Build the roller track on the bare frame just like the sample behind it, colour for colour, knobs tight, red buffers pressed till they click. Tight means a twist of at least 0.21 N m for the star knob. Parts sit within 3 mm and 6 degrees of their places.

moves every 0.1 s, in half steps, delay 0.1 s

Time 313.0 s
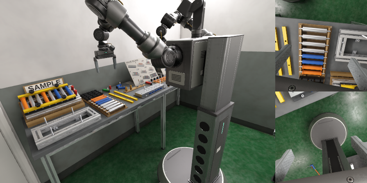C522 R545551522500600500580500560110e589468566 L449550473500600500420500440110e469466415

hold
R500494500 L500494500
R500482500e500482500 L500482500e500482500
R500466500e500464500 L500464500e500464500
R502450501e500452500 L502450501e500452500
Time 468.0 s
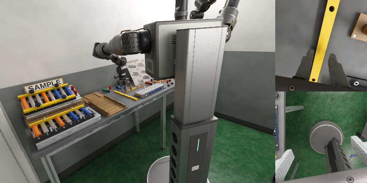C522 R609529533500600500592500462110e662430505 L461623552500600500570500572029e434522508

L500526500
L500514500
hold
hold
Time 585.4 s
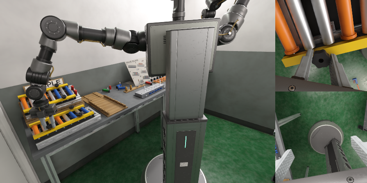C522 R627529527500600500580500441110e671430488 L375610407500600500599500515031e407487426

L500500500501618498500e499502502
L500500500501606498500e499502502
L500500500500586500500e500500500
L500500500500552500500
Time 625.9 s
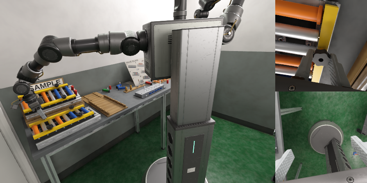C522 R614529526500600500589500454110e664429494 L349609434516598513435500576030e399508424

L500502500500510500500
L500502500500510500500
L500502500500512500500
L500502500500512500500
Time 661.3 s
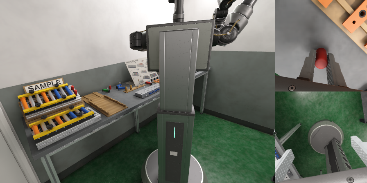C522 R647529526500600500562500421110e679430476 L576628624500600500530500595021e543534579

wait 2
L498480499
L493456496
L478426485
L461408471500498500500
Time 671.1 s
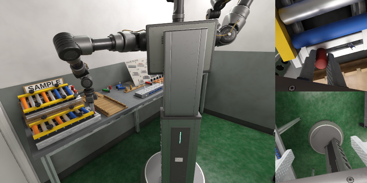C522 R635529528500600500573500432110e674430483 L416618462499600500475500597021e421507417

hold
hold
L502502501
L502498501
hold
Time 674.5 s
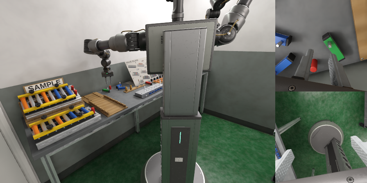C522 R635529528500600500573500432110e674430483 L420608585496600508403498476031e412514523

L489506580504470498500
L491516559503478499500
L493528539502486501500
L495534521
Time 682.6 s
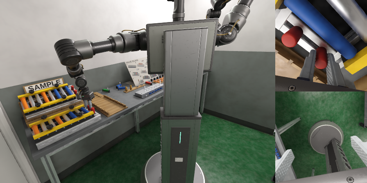C522 R636529527499600500573501432110e674430484 L405618473502599510404499527020e419514419

L500516500
L500512500
L500508500
L502506501
hold
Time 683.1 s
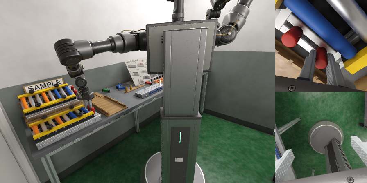C522 R635529528500600500573500432110e674430484 L405618473503599510404500528020e420513419

hold
hold
L502502501
L502498501
hold
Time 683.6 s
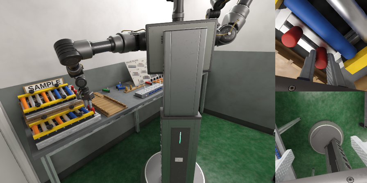C522 R635529528500600500573500432110e674430484 L405618473503599510404500528020e419513419

hold
hold
L502498501500500500510
hold
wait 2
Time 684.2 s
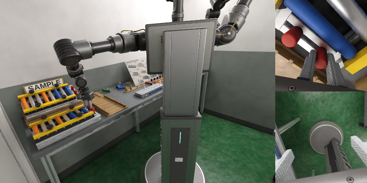C522 R635528528500600500573500432110e674430483 L405618473502599510404500528023e420513419

hold
hold
L498490499
L498472499
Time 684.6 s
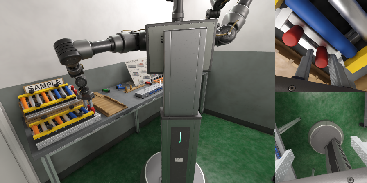C522 R635529528500600500573500432110e674430484 L406618474503599510404500528030e419513419

L501444498
L503414499e512444486
L503392499500500500512e517428482
L500384500e519422486
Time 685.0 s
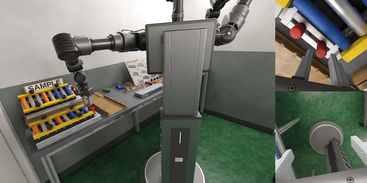C522 R635529528500600500573500432110e674430484 L405607473502599510404500528030e421505417

L500392500e519426494
L500408500e519440494
L500428500
L500450500
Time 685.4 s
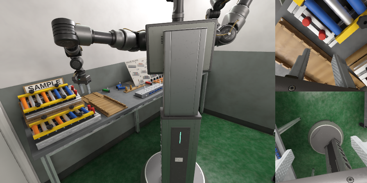C522 R635529528500600500573500432110e674430483 L406586473502599510404499528042e425491415

L500474500
L500488500
hold
hold
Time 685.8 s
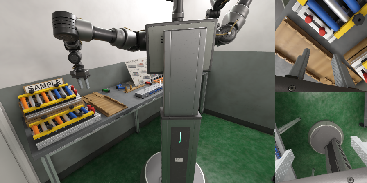C522 R635529528500600500573500432110e674429484 L406579473502599510404500528042e426486415

hold
hold
hold
hold
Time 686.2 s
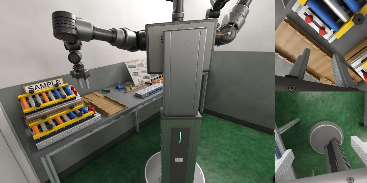C522 R635529528500600500573500432110e674429484 L406579473503599510404500528042e426486415

hold
hold
hold
hold
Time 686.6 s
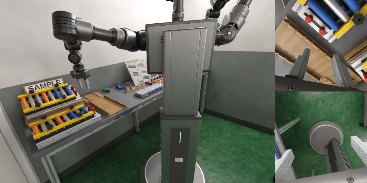C522 R635529528500600500573500432110e674429484 L406579473503599510404500528042e426486415

done
